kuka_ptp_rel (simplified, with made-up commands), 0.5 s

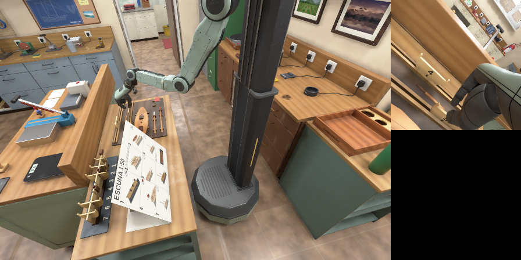R joints 41 23 73 16 -61 -43, 612 -380 108, -1 -17 -98, 100 -7 0, 3, tips 20 40 149, 22 71 150, 8 53 89, -13 48 79. Torso joints 782. Base. Camera 373 736 796, -15 -72 -68, -96 27 -7

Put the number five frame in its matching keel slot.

PTP_REL {A1 0.02, A2 0.29, A3 -2.87, A4 0.41, A5 2.32, A6 -0.65}
GRIP(7.2)
SET_thumb({thumb_x 0.0, thumb_y -2.8, thumb_z 0.0})
SET_index({index_x -0.9, index_y 4.1, index_z 0.0})
